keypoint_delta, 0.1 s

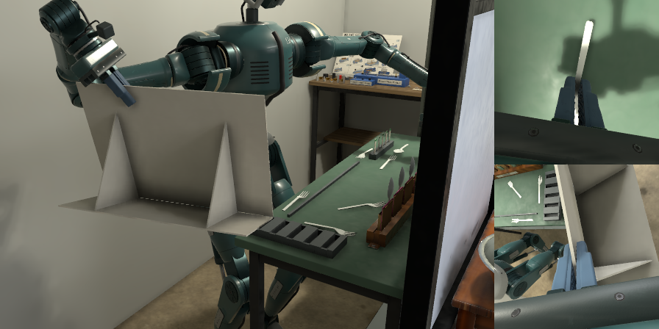R -247 231 1037, 58 81 3, -31 26 -91, 3. L 666 570 1704, -3 97 -23, -70 15 70, 6. Base. Camera 623, 0 34 94, 100 1 0

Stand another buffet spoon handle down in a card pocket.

R499499500501501496504498504 L470489476532500499519499506 B500500500
